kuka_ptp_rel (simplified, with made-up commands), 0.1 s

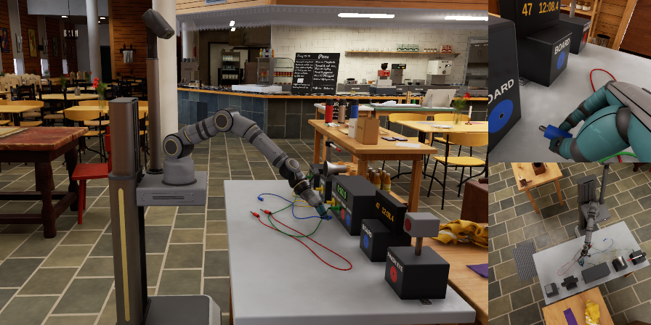R joints 30 55 -1 73 111 -16 -47, 606 -364 61, 57 0 -82, 0 -100 0, 3, tips 13 28 104, 13 49 106, 5 38 52. Torso joints 524. Base. Camera 216 -1753 588, 7 97 -23, 100 -6 2

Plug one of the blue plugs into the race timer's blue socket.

PTP_REL {A1 0.90, A2 1.85, A3 2.31, A4 -3.19, A5 1.51, A6 -2.10, A7 -3.28}
GRIP(0.0)
